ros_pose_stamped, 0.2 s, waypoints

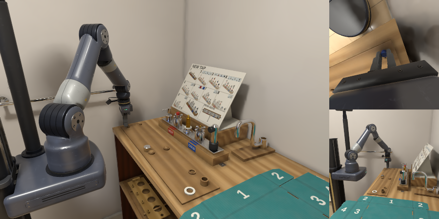R 383 339 32, 0 0 -100, 16 99 0, 17. Base. Camera 51 -730 510, 46 82 -34, 87 -49 -1
pose: {position: {x: 0.3828, y: 0.3392, z: 0.0325}, orientation: {x: 0.083, y: 0.997, z: -0.002, w: 0.000}}
gripper: {position: 0.0165}
base: {forward: 0.0000, left: 0.0000, turn_left: 0.000}

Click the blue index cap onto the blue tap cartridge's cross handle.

pose: {position: {x: 0.3955, y: 0.3167, z: 0.0608}, orientation: {x: 0.083, y: 0.997, z: -0.001, w: 0.001}}
gripper: {position: 0.0000}
